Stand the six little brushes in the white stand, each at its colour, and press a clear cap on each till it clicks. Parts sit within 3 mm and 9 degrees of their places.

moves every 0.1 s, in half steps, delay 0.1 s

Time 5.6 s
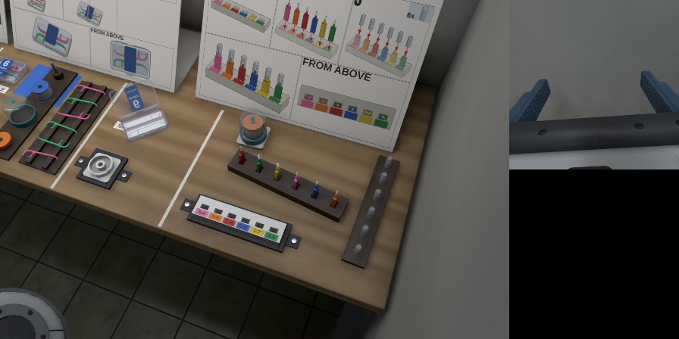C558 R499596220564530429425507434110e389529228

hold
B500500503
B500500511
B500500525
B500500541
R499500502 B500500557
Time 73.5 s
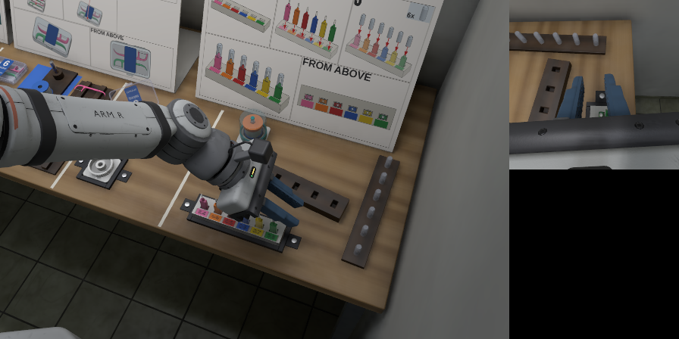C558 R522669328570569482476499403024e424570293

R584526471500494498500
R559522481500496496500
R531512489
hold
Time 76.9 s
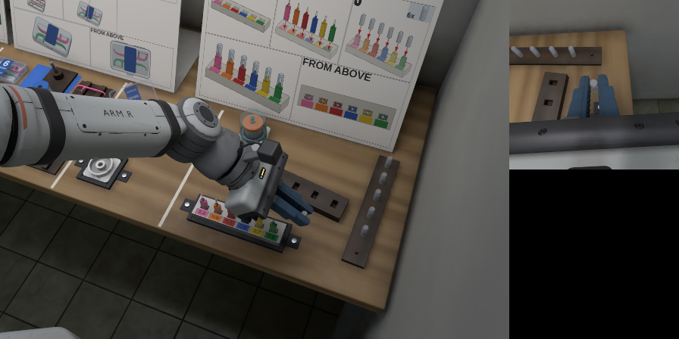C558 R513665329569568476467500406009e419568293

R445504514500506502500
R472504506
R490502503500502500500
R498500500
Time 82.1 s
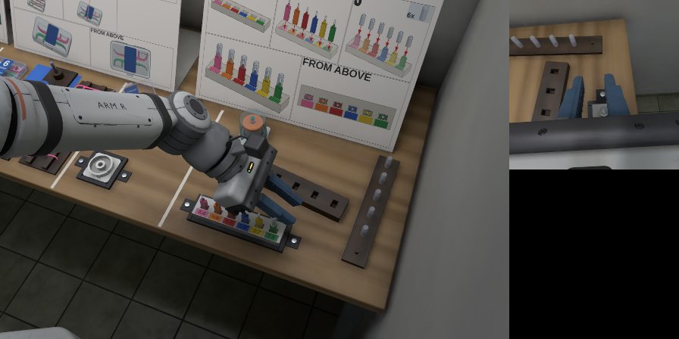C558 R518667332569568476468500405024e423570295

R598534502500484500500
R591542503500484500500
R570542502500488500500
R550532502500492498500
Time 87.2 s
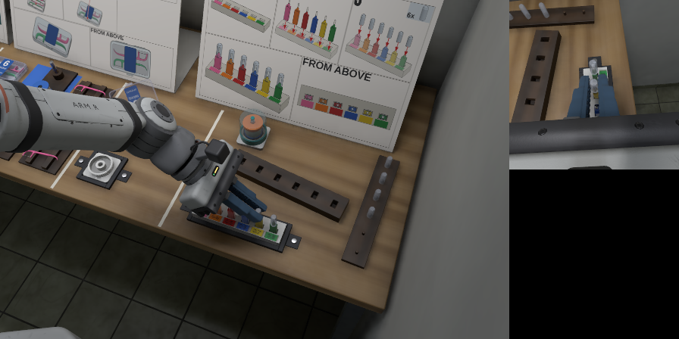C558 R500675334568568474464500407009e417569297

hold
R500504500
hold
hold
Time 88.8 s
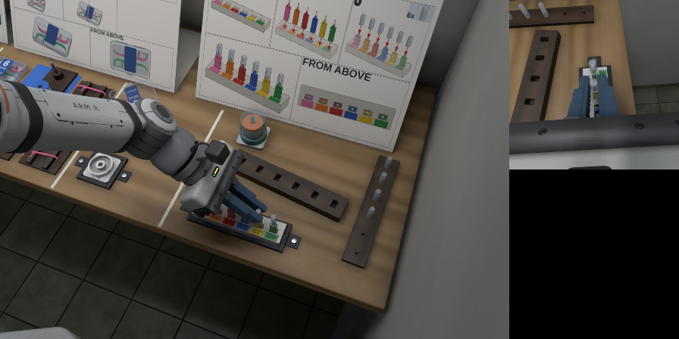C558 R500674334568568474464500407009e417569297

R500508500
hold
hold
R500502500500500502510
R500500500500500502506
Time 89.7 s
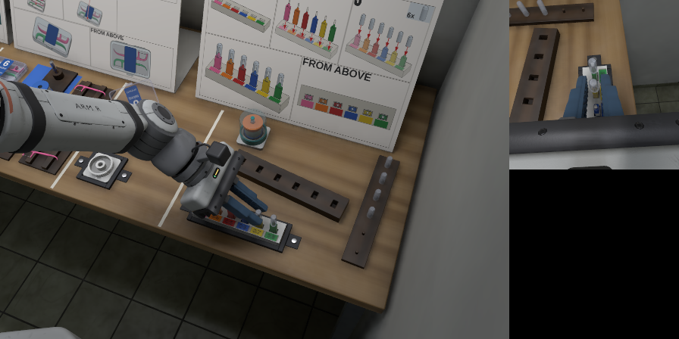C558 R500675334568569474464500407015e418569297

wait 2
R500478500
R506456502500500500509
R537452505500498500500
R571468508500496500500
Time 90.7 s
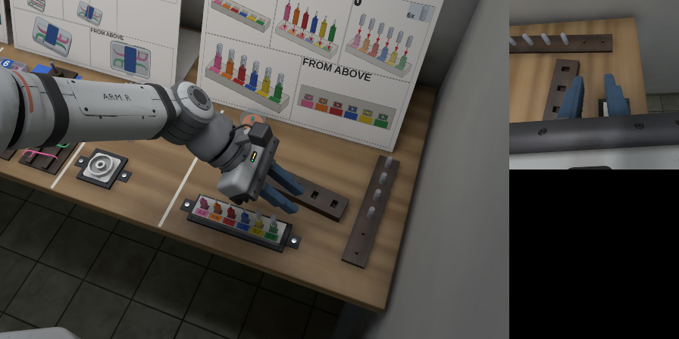C558 R520667337569569478469500405024e426572299

R598534516500486500500
R589540515500488498500
R571538512500492498500
R551528508500494498500
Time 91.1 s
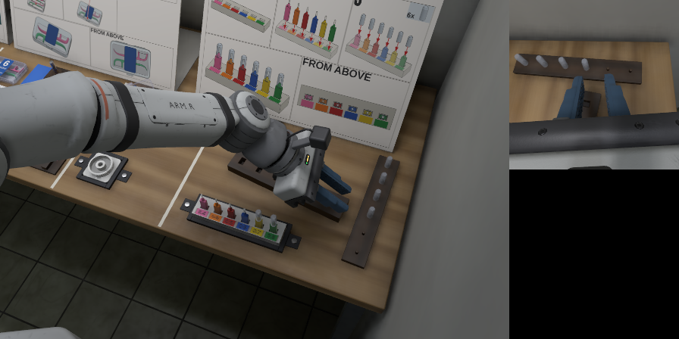C558 R539674340571569483477500403024e439580303

R526514504
R508506503500498500500
R500500500
hold
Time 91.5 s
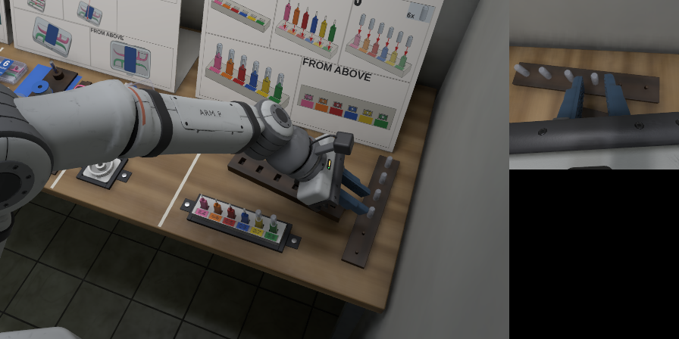C558 R543677341571568485479500402024e442582304

hold
R512514497
R524528496
R528538494
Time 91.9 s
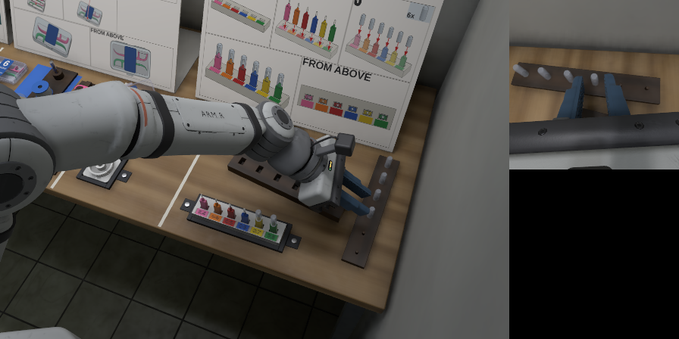C558 R547681340571569484479500402024e444583305

R520532496
R510518497
R504506500
hold
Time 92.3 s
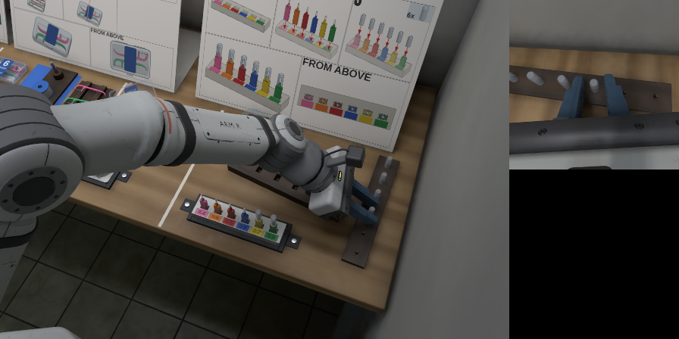C558 R548684339571568485479500402024e447586306

R500500500500500500476
hold
hold
hold
hold
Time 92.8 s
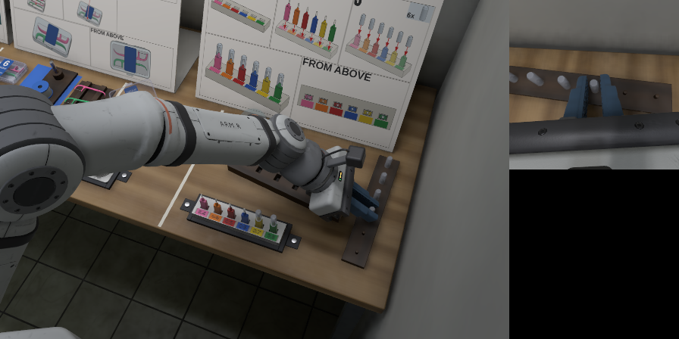C558 R549684340571568485479500402009e447586306

hold
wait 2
R500488500
R496474500
R482450499
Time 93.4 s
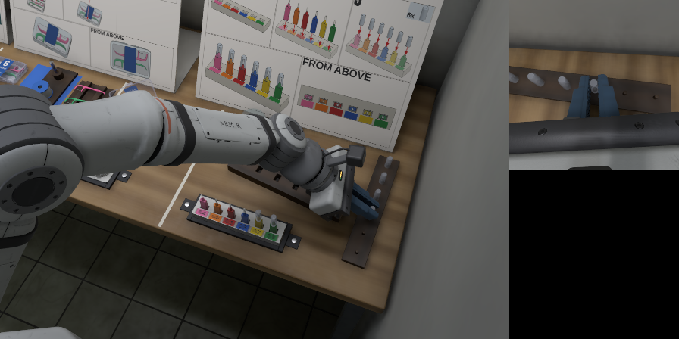C558 R548681339571568485479500402009e446585305

R462434497500502500500
R433434495500506500500
R409446493500508500500
R395462494500510500500
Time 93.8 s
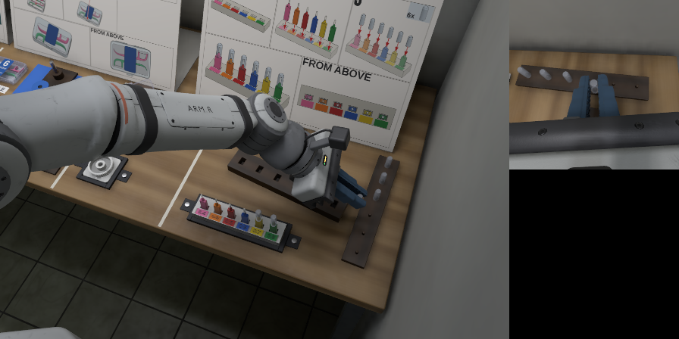C558 R536670339571568483476500403009e435577301

R389474493500510500500
R385490493500512502500
R385500493500512502500
R385506493500510502500
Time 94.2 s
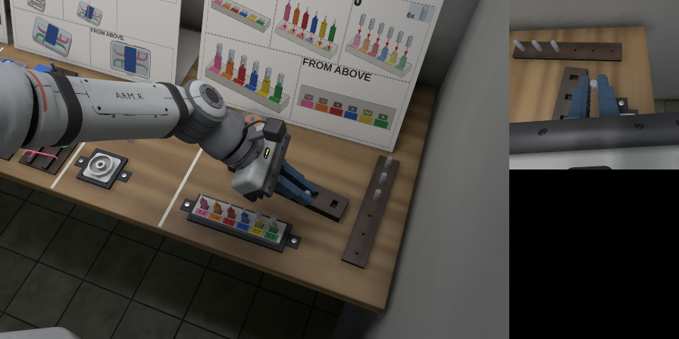C558 R511666337570568477468500405009e421570297

R391506493500510500500
R409506493500508500500
R435504495500506502500
R466504499
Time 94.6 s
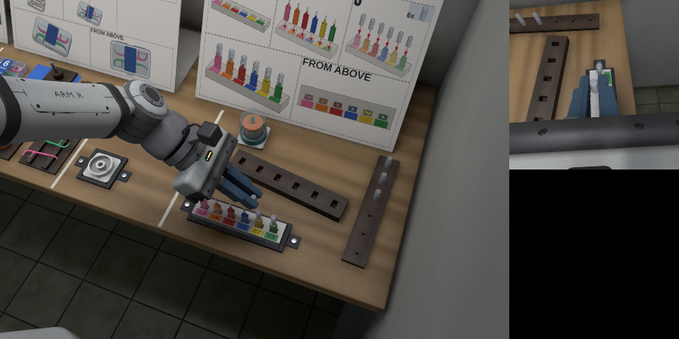C558 R495667336569568474464501407009e413567294

R488502499
hold
hold
hold
R500506500
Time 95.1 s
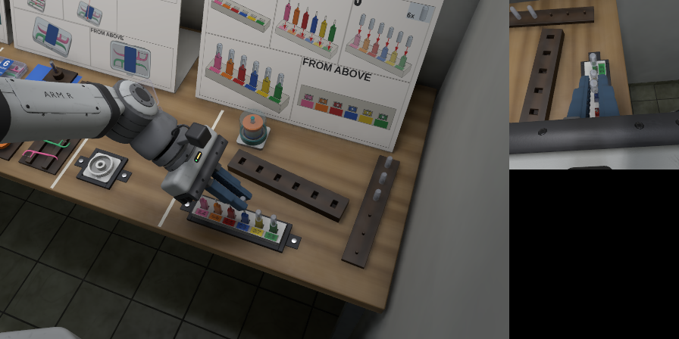C558 R494667336568569474464500407009e412567293

R500514500
R500524500
R500528502
R500526502
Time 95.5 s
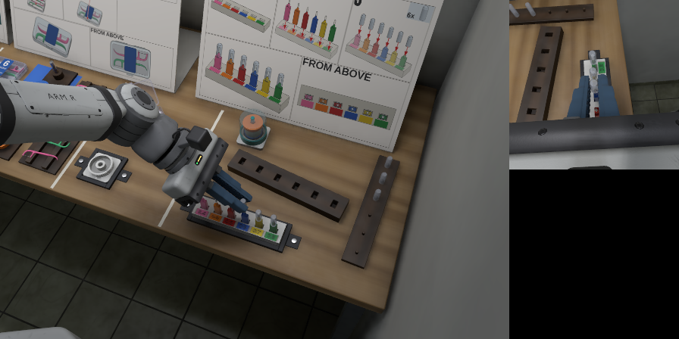C558 R494670336568569474464500407009e414568296

R500522500
R500516498
R500512500
hold
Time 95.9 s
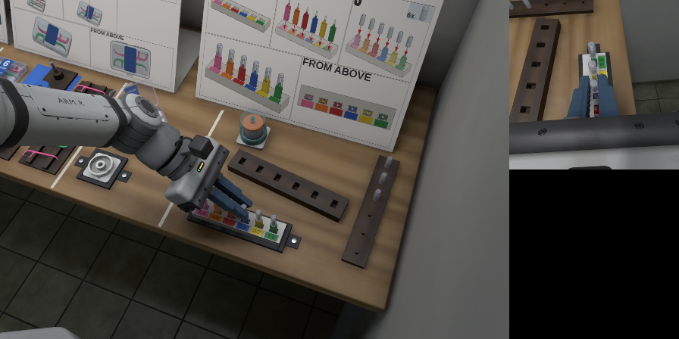C558 R494674336568568474464500407009e415569298

hold
hold
R500506498
R502510498
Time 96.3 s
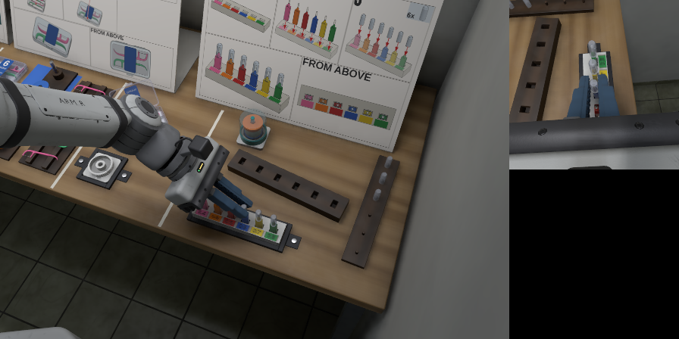C558 R494675336568568474464500407009e415569298

R502514498
R502516498
R502516500
hold
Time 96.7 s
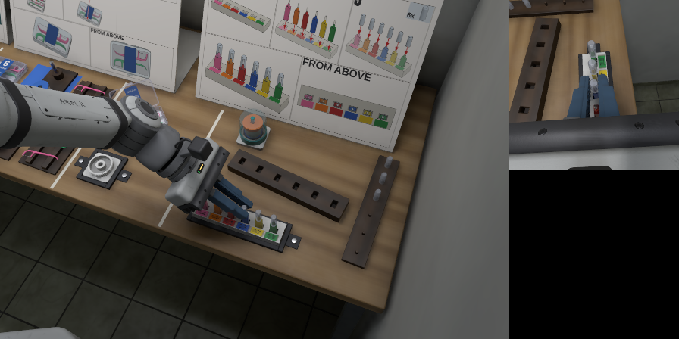C558 R494675336569568474464501407009e415569298

R500506500
R498496500
R500492500500500502500
R500492500
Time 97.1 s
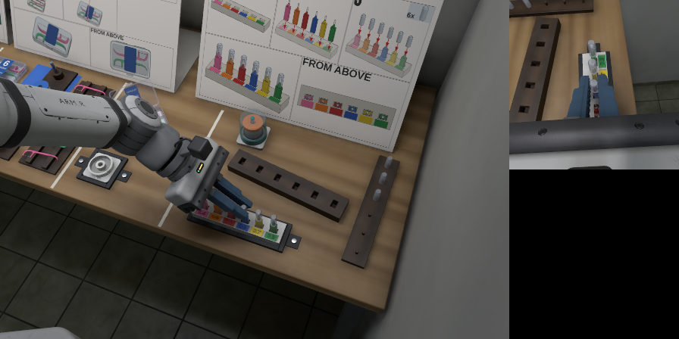C558 R494674336568568474464500407009e415569297

R500500500
R500508500
R500508500
R500504500
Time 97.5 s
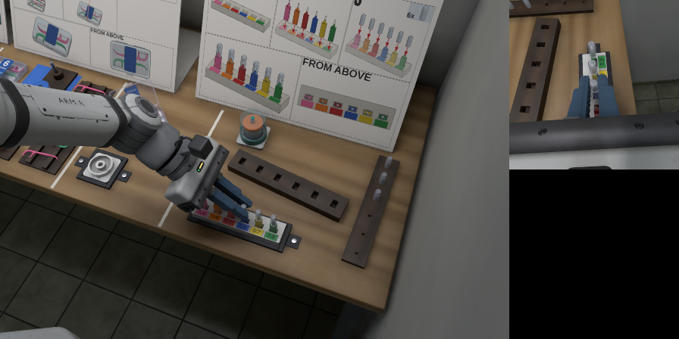C558 R494675336568568474464500407009e415569298

hold
hold
R500502498500500500510
R500500498500500500506
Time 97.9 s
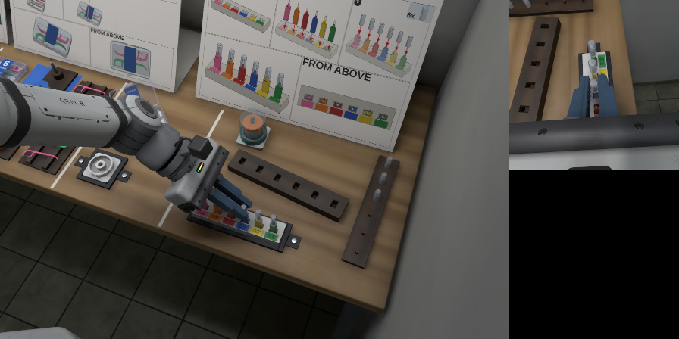C558 R494675336568568474464500407009e415569298

hold
hold
hold
hold
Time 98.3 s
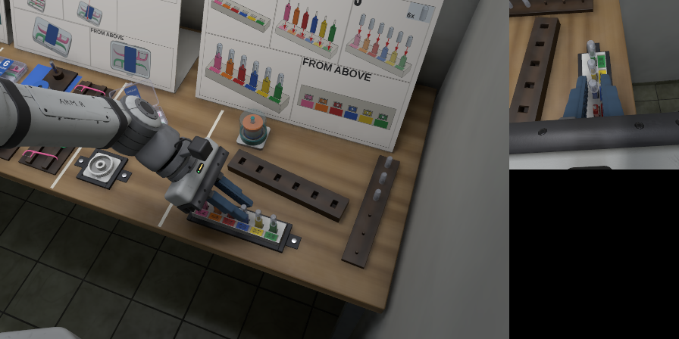C558 R494675336568568474464500407015e415569298

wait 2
R500476500
R506456502500500500509
R537452509500498500500
R572468516500496500500
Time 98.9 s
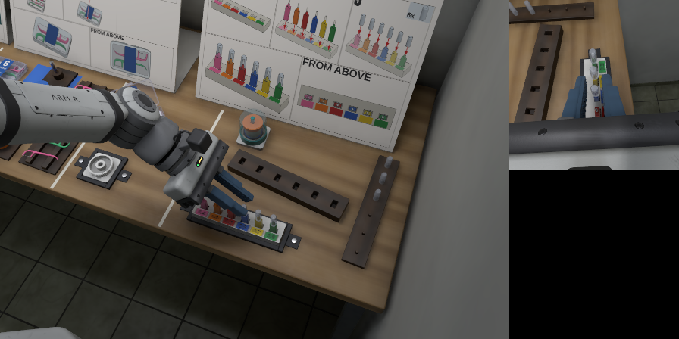C558 R496668336569568474464500407024e414568295

R596484524500494500500
R602494524500492500500
R604500526500490500500
R606506526500490500500
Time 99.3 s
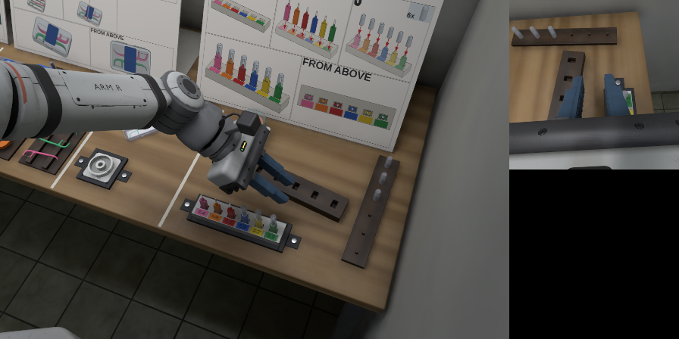C558 R516666341569569477469500405024e423572300

R604514526500490498500
R600524524500490498500
R596536524500490498500
R588542523500490498500
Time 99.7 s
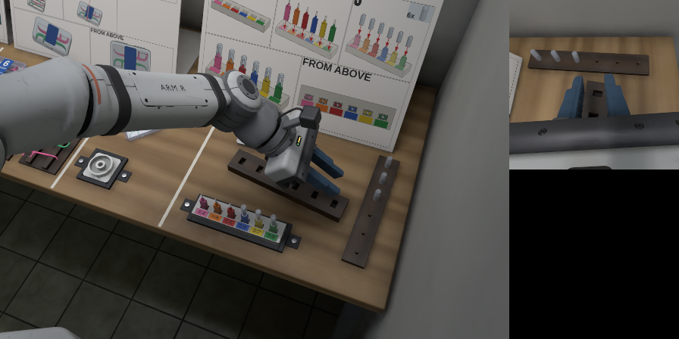C558 R539672347571568482476500403024e436579306

R570538518500492500500
R549528512500494500500
R525514506
R510506503
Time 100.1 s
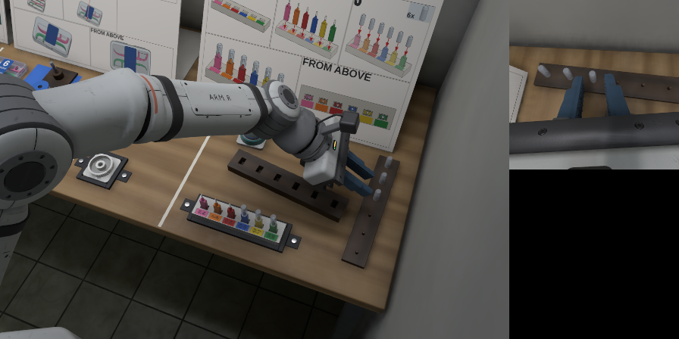C558 R547677349571568484479499402024e445586309

hold
hold
hold
R510514497
R522530494
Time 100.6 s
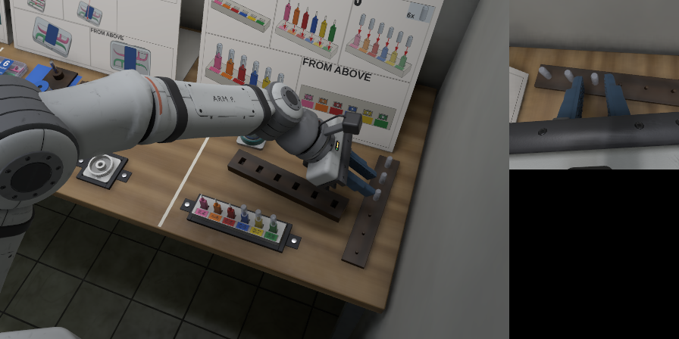C558 R549679349571568485479500402024e445586309

R528538494
R522530496
R510518499
hold
